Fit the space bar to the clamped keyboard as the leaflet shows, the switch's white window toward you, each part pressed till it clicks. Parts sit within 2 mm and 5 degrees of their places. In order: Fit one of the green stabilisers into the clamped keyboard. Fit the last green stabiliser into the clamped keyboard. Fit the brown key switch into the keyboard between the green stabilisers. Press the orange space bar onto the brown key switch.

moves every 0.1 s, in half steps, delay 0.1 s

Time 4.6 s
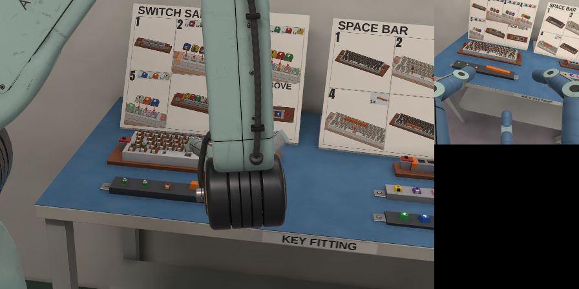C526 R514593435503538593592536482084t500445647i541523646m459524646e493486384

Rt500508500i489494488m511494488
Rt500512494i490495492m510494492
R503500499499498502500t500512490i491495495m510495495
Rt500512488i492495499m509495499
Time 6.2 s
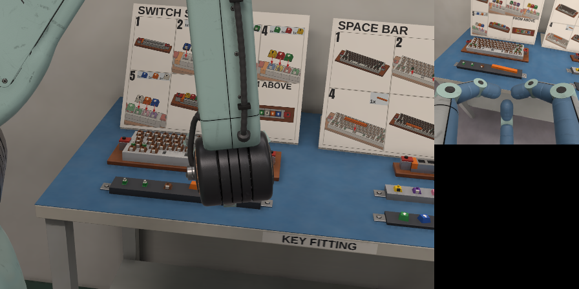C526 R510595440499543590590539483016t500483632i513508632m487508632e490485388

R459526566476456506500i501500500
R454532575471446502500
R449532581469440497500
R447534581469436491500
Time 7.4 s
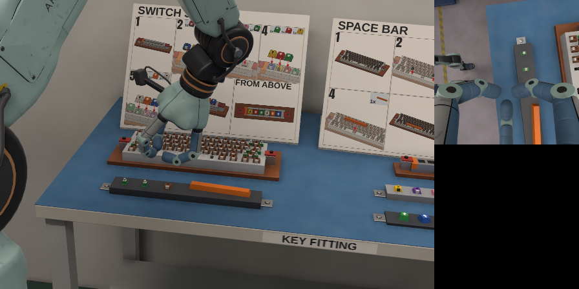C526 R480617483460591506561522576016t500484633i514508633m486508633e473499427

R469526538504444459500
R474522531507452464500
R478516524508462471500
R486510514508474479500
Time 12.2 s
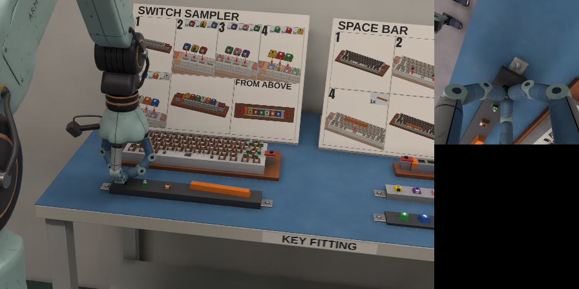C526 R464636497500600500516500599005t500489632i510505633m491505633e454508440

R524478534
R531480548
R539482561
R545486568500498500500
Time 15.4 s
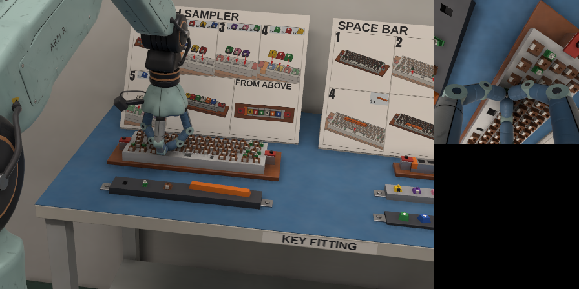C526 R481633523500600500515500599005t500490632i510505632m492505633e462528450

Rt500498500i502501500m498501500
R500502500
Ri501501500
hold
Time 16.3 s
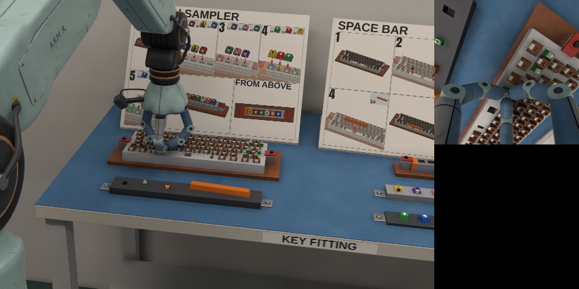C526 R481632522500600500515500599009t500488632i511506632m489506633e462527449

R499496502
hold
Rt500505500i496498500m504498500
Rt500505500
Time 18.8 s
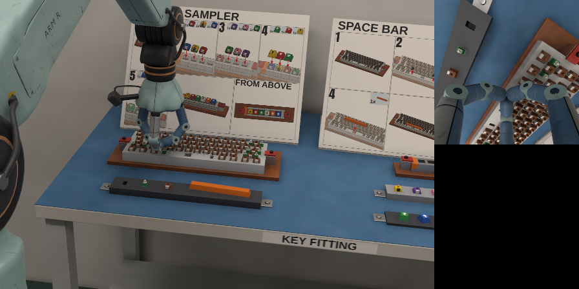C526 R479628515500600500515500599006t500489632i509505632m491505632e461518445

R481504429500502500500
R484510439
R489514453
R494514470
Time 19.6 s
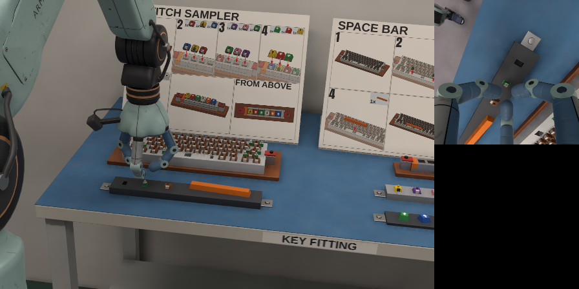C526 R474632495500600500516500599016t500484632i514508633m487508632e459506438

hold
R500502500
R500514500
R500524500
R500526500
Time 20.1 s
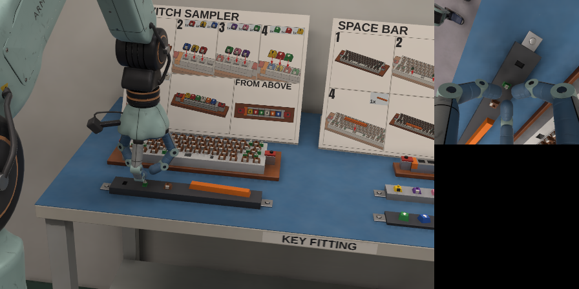C526 R474634495500600500516500599016t500484632i514508633m487508632e459507439

R500522500
R500516500
R500510500
R500504500
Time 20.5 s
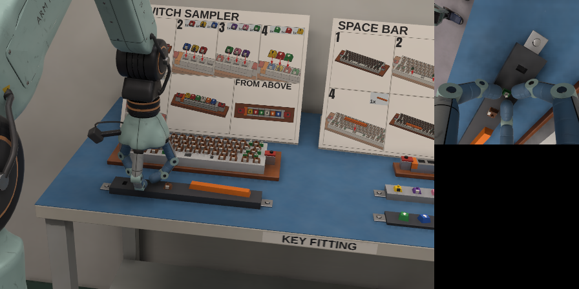C526 R474638495500600500516500599016t500484632i514508633m487508632e460510441

R500502500
Rt500505500i496497500m504498500
hold
Ri496497500m504497500
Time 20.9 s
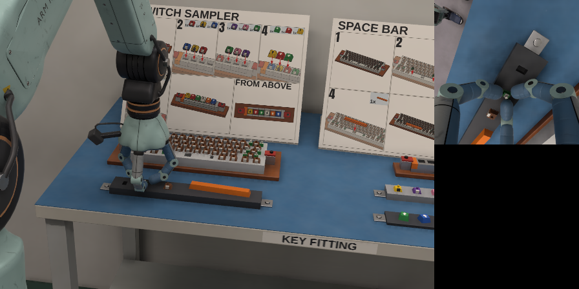C526 R474639495500600500516500599012t500487632i512507633m488507632e460511441

Rt500504500i495498500m504497500
Rt500504500i495498500m504497500
Rt500499500i499500499m501499499
Rt500501498i497498496m503498496
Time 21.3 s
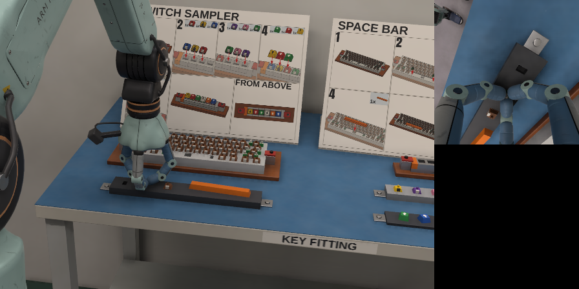C526 R474638495500600500516500599005t500490633i509505634m491505634e460510441

Rm503498496
Ri497499498m503499498
hold
hold
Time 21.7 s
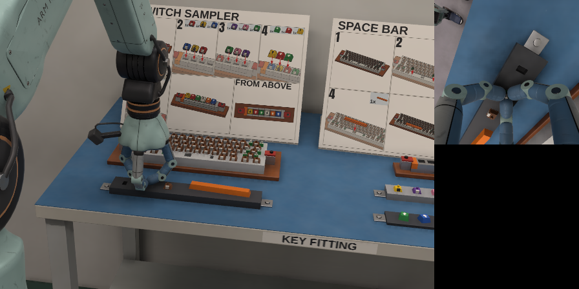C526 R474639495500600500516500599006t500489632i509505632m491505632e460511441

R500496500
R500490500i497498498
R500484500
R502480501
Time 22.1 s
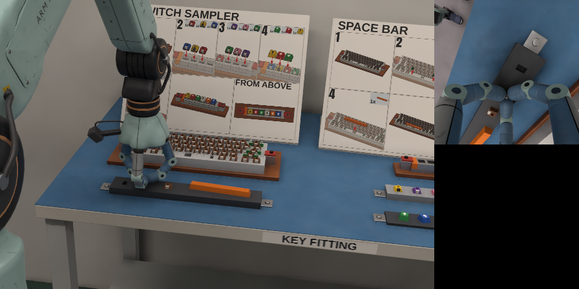C526 R474637495500600500516500599006t500489632i509505633m491505632e459510441

R510480508
R520480516
R533480525
R545482534
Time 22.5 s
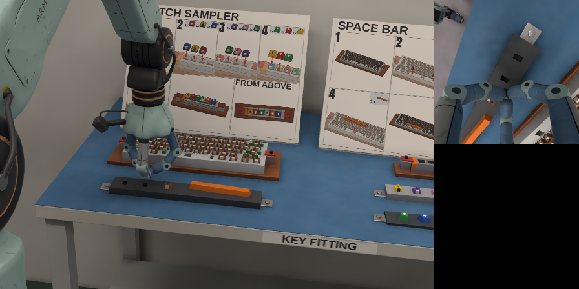C526 R477633498500600500516500599006t500489632i510505633m491505632e460508439

R554484543
R563486549
R567488550500498500500
R567490550
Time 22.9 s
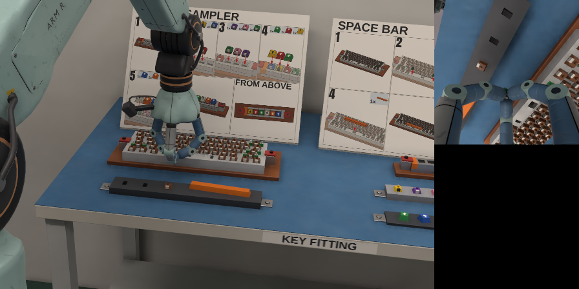C526 R489629507500600500515500599005t500489632i510505633m491505632e466514441

R560494545
R552498538
R540502530
R530504522
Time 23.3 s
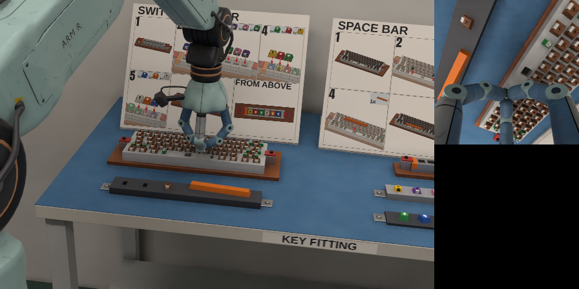C526 R502628516500600500515500599005t500490632i510505633m491505632e472524445

R518506515
R510506508
hold
R500502500
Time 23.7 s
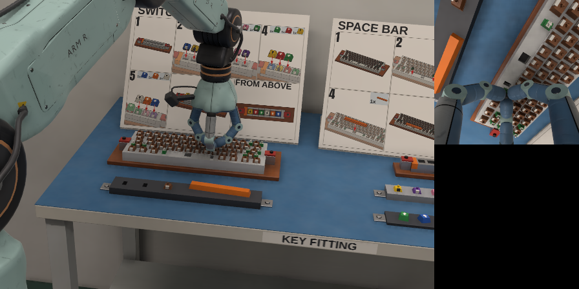C526 R506629519500600500515500599005t500490632i510505633m491505632e475530447

hold
hold
R497508501
R497514501
R497514501
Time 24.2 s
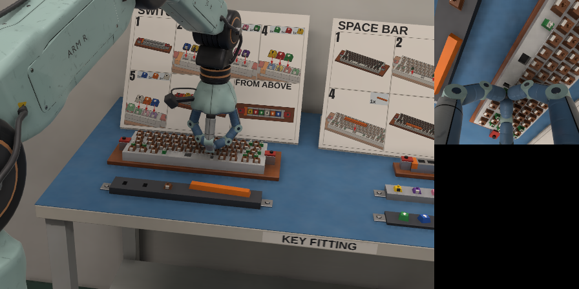C526 R505630519500600500515500599005t500490632i510505633m491505632e475531447

R498510499
R500508500
R500506500
R500506500
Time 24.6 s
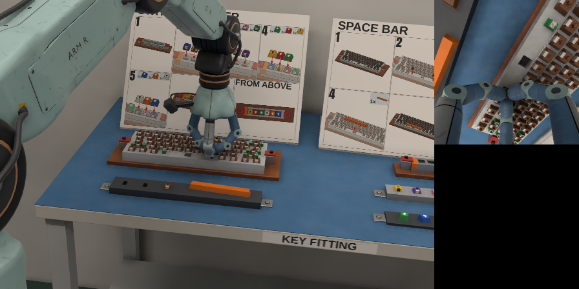C526 R505632519500600500515500599005t500490632i510505633m491505632e475532447

hold
R500504500
R500504500
hold
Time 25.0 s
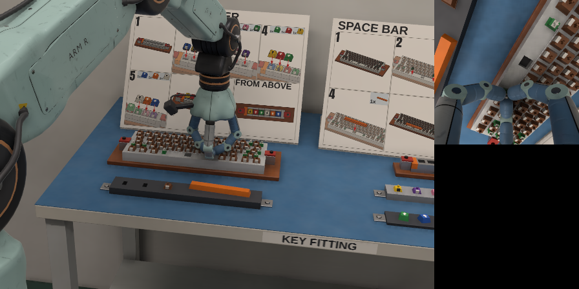C526 R505633519500600500515500599005t500490632i509505632m491505632e475533448

hold
hold
Rt500501500i498499499m502500499
Rt500499500i499500500m501500500
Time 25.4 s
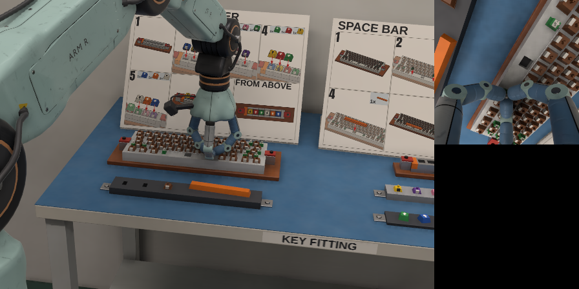C526 R505633519500600500515500599005t500490632i509505632m491505632e475533448

R498498499t500498500i502501500m498501500
R500492500
R500490500t500499500
R500490500i501501500
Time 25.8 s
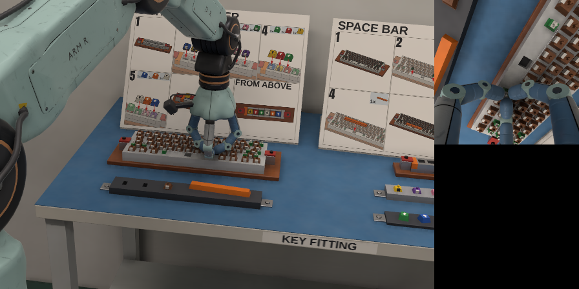C526 R505632519500600500515500599009t500488632i511506632m489506632e475532447

R499492502
Rt500499501
hold
Rt500504501i496498500m504498500
hold
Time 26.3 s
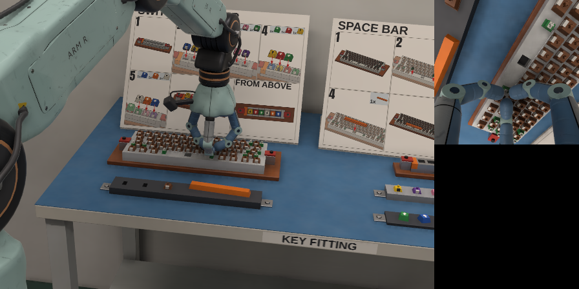C526 R505631519500600500515500599010t500487632i511506633m489506632e475532447

Rt500505500i496498500m504498500
Rt500505500i495498500m504498500
Rt500505500i496498500m504498500
R500504500t500506496i493496495m507496495
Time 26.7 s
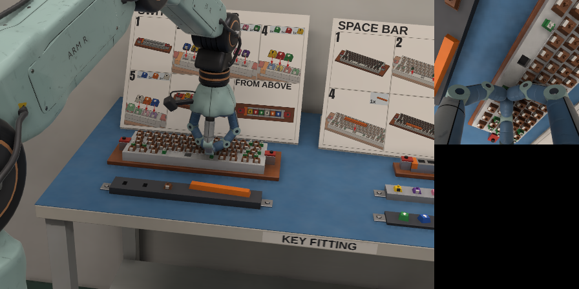C526 R505631519500600500515500599001t500492633i507504633m493504633e475532447

R500508500t500513490i483490485m517490485
R500508500t500520482i476485473m524486474
R500510500t500521481i474484470m525485472
R500510500i475485472
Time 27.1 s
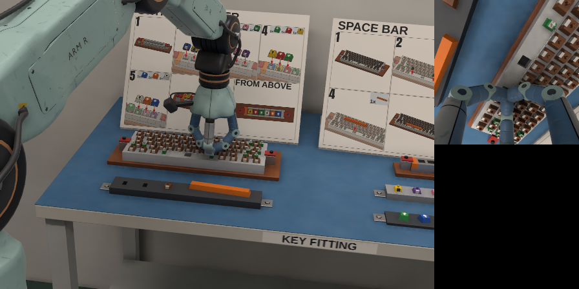C526 R505632519500600500515500599000t500495632i505504633m495504632e475532447

hold
R500508500
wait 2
R500500500
R499490497t500519483i476486473m524486473
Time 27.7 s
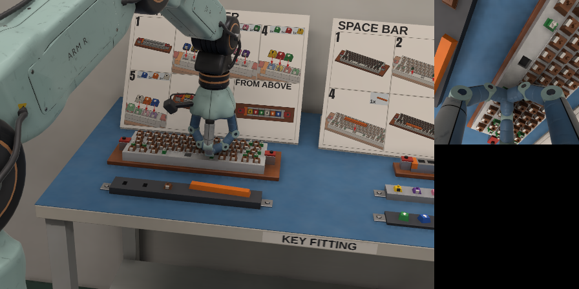C526 R505632519500600500515500599000t500495632i505503632m495504632e475532448

R491482488t500513488i482489481m518489481
R481478476t500500496i496497494m504497494
R469480463t500490500i507504500m493504500
R460486451t500490501i509505501m491505501
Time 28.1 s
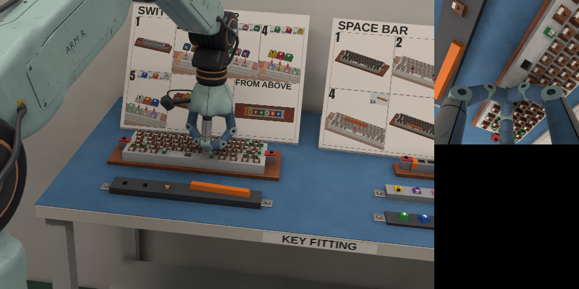C526 R503629517500600500515500599000t500494632i505503632m495503632e473527446

R455492443
R451496437
R454500440i501501500
R459504449
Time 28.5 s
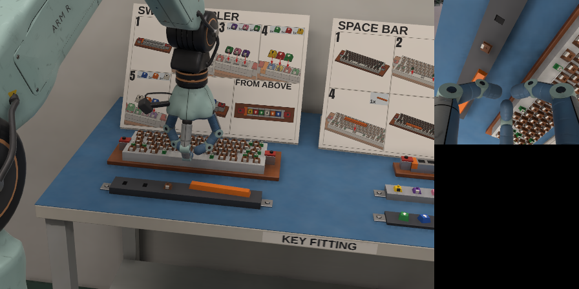C526 R493627505500600501515499599016t500484633i514508633m486508632e468513440

R468508459
R476510468
R482512480
R491512490
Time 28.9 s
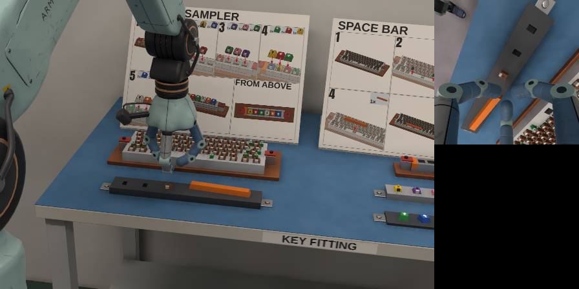C526 R486629495500600501515499599017t500484633i514508632m486508633e465506437

R497508497
hold
hold
R503514499t500501500m501500500
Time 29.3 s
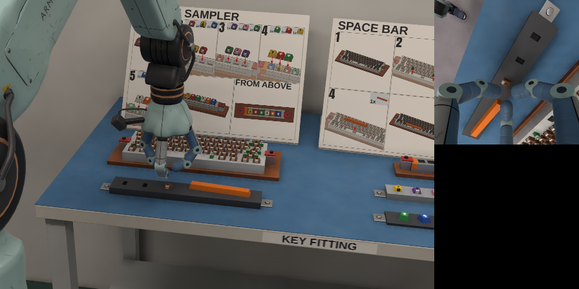C526 R484631494500600500515500599017t500484633i514508632m486508633e464507437

R503526499t500503498i497498498m503498498
R502528501t500503500i498499500m503498500
R500520500t500502498i497498498m503498498
R500514500t500499501i501500501m499500501
